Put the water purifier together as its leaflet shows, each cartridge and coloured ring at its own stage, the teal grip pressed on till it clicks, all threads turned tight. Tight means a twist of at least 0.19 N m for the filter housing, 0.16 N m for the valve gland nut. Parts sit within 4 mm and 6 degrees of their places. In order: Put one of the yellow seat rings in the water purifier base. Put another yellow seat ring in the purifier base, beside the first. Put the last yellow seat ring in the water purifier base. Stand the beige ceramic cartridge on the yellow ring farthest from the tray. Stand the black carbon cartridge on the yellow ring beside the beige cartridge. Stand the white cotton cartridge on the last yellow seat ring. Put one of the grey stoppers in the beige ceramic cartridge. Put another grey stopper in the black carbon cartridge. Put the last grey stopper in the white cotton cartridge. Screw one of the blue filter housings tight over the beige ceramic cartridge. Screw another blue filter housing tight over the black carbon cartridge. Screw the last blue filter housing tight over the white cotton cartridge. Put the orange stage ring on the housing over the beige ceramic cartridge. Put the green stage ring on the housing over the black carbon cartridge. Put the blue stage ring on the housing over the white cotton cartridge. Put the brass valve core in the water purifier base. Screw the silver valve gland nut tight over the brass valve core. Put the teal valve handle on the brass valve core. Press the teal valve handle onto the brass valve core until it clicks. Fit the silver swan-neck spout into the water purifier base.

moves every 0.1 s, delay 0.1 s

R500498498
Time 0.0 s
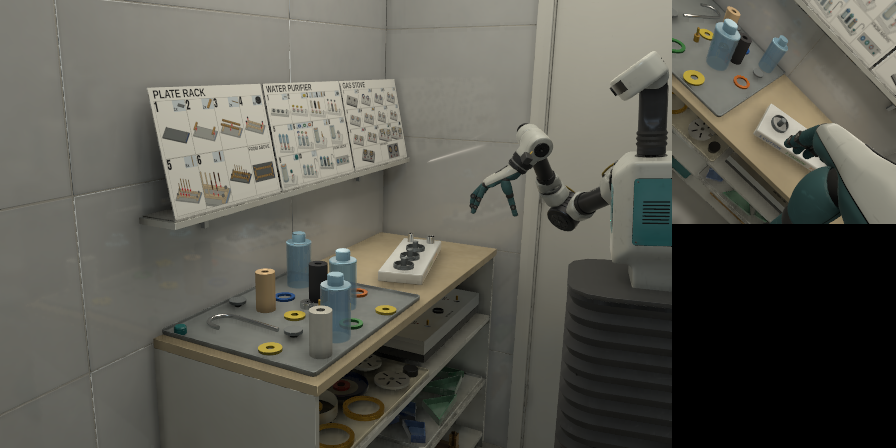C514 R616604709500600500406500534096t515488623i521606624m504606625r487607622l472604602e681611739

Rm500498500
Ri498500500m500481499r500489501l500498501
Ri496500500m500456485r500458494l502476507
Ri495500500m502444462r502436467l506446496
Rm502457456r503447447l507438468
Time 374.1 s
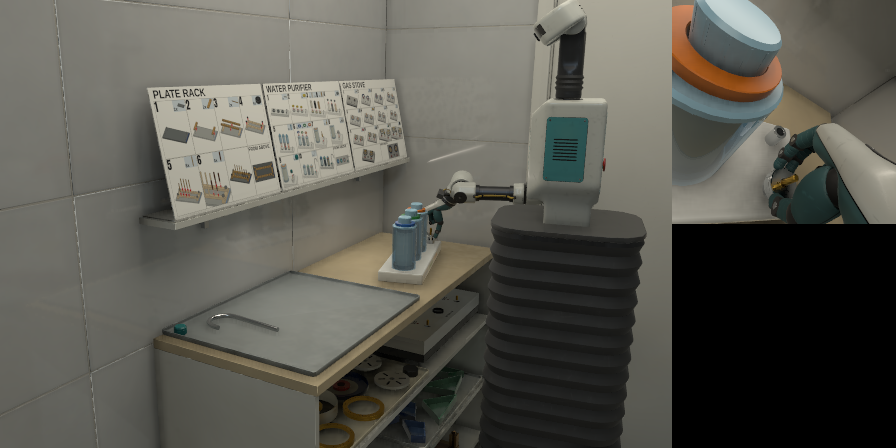C514 R586648810498600500426499567027t513528623i524567624m507572625r490543556l478541551e677598758

R501499501500501500500
hold
hold
R500499499500500500500t509529488m499481492
hold
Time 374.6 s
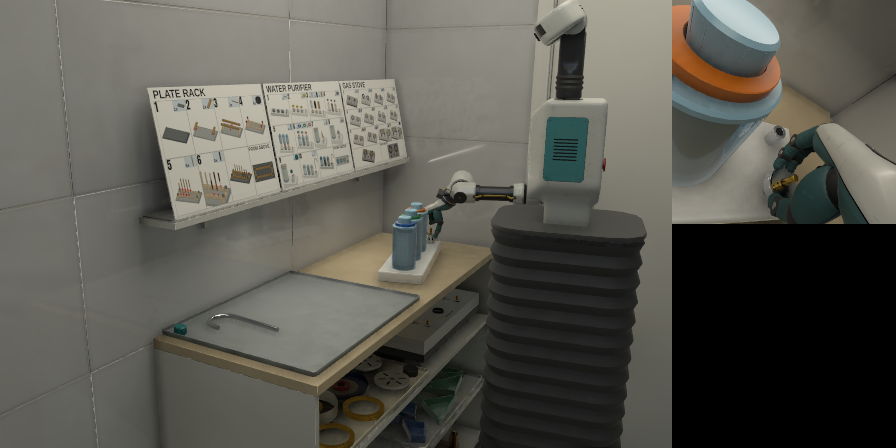C514 R586648810498600500426499567027t514528624i524567624m507572625r490543556l478541551e678598758

hold
hold
Rt504518494i498493498m499488496
Rt500503500i500499500m500498500
Rt500498500i500502500m500501500
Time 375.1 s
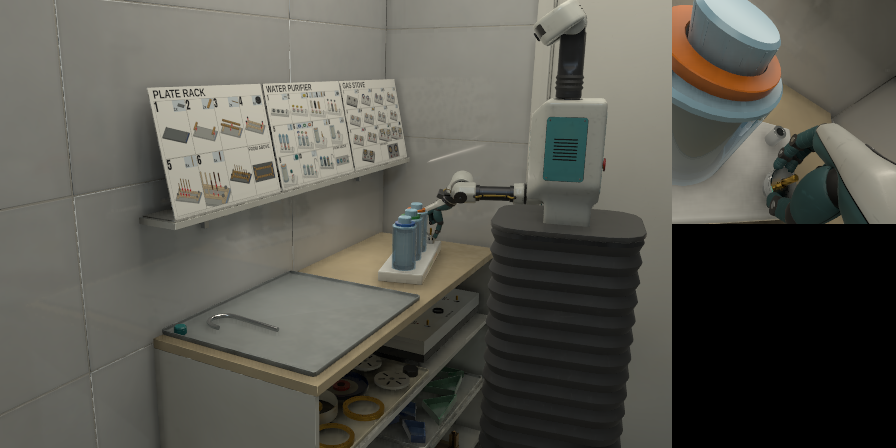C514 R586648810498600500425499566028t515527624i524567624m507573625r490543556l478541551e678598758

Rt500496500i500504500m500504500
Rt500490500i500508500m500507500r500499501l500499501
Rt500489500i499510500m499508499r500499502l501498503
R499498499t500493501i499508501m499504500r500498506l500498505
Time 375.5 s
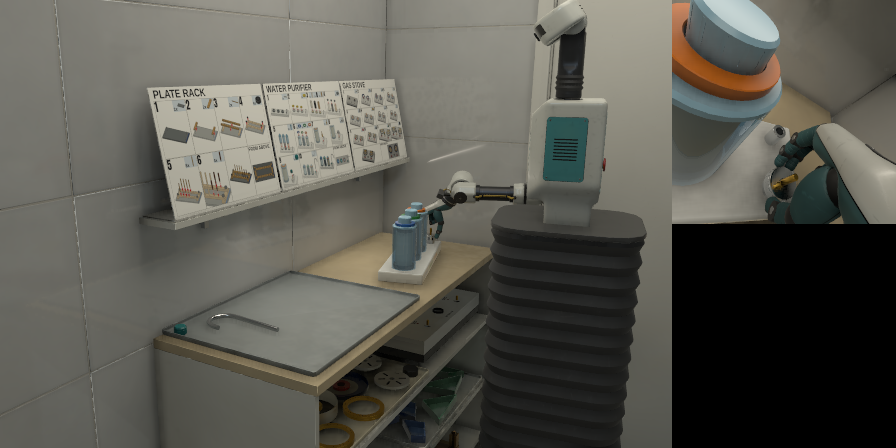C514 R586648810498600500426499567044t515519624i524575625m507579625r490542557l478540552e678598758

Ri499502500m499498500r500499504l500499503
R499493499i500499500r500497504l500500502
R500481499500501499500i500498500r500498503l501500502
R498468501t500503500i500500501m501500500r500500505l501500504
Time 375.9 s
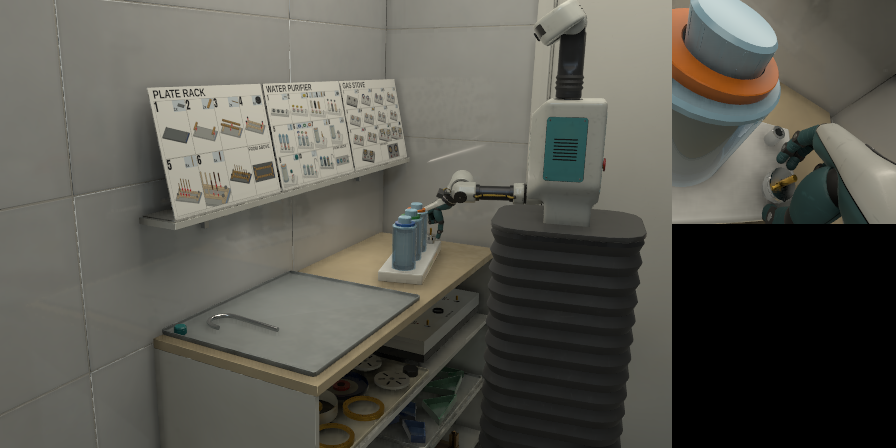C514 R586645810498600500426499567047t515516625i524577625m506578625r490539562l478539556e678596759

R493457504500502499500t501510498i500497500m500497499r500501503l501500503
R484454508499503499500t500504499i500499500m500498500r500501502l500500502
R475458513498505498500t500499500i500499500r500500501l500500501
R467466516498506497500
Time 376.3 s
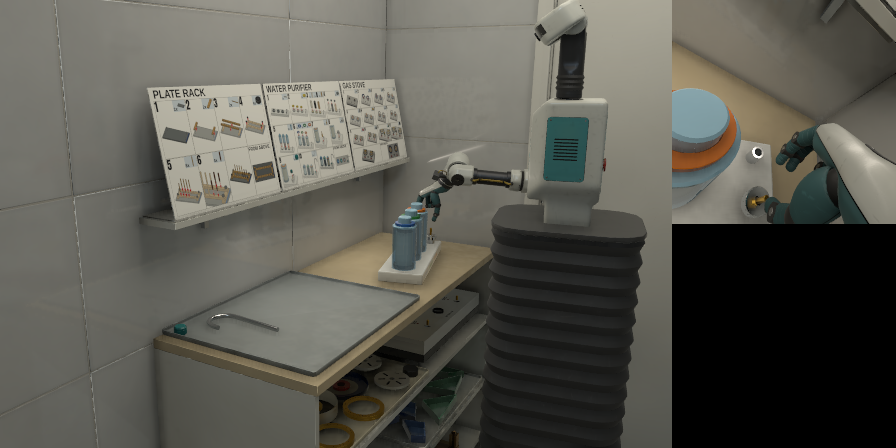C514 R581629814500600499429501570040t515521624i524576625m506576625r490540565l479539559e671592765

R459472515498508496500
R453475511499511497500
R454483497501515498500
R459491482503518499500
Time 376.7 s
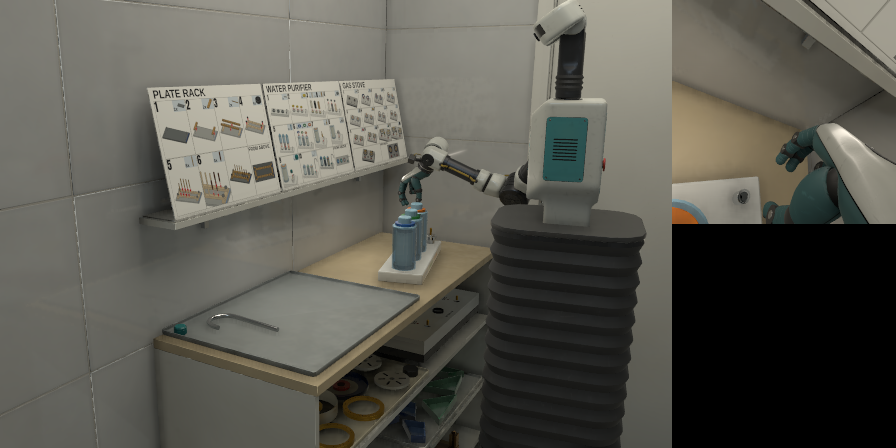C514 R564619818503600496440505580043t515518624i524576626m506576625r490540566l479539559e639599758

R466498468504520501500
R472502462505521502500
R476506458506521502500
R478509456506520502500
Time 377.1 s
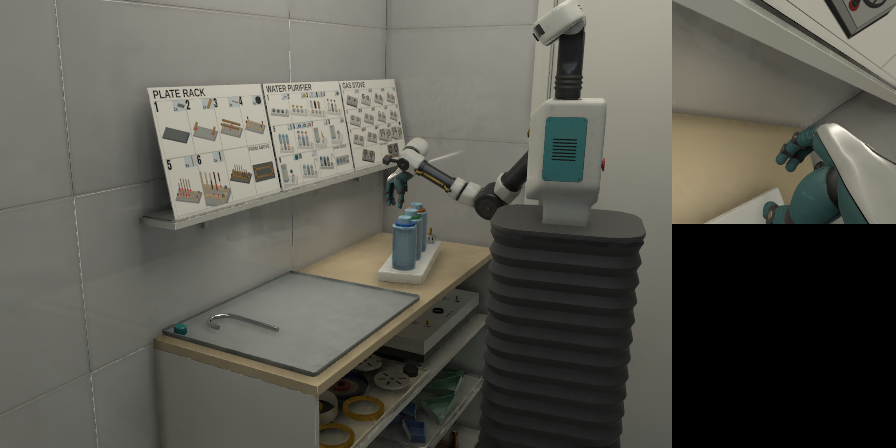C514 R551620804500600501465499594043t515518624i524576626m506576625r490540566l479539559e621606740

R480511455506519503500
R481511454505519503500
R485510459505517502500
R489507468504513502500
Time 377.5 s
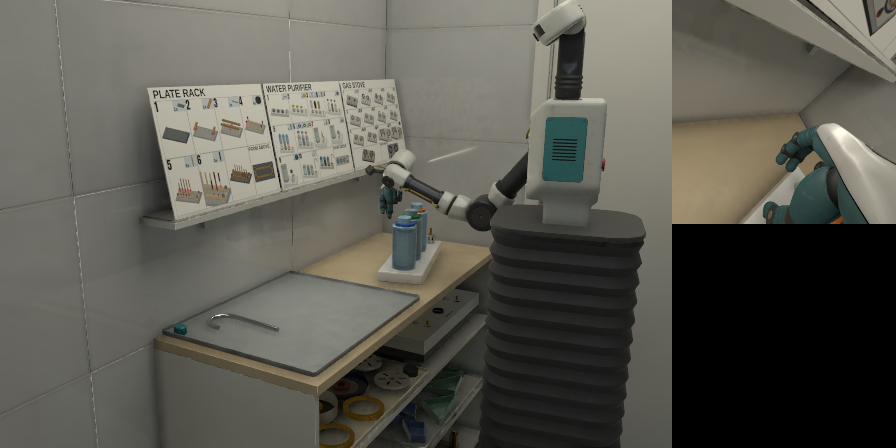C514 R544625788498600509490491599043t515518624i524576626m506576625r490540566l479539559e612609721

R494504480502508501500
hold
hold
hold
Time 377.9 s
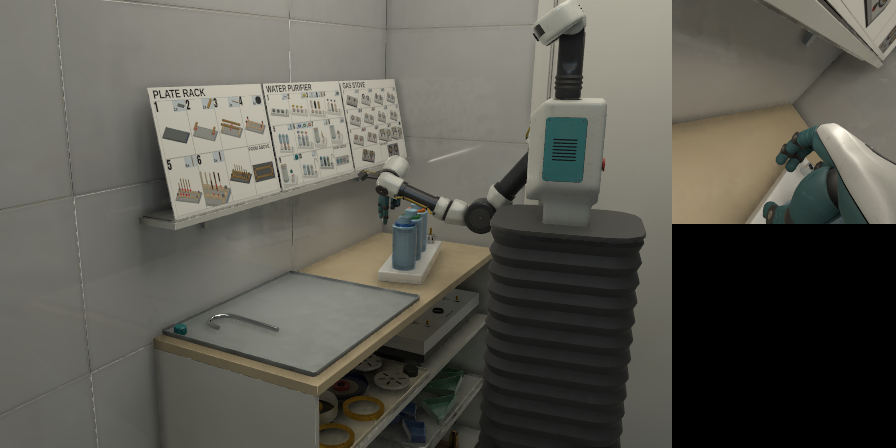C514 R542626783497599510497489599043t515518624i524576626m506576625r490540566l479539559e610609716

hold
B501502502
B503509508
B507521517
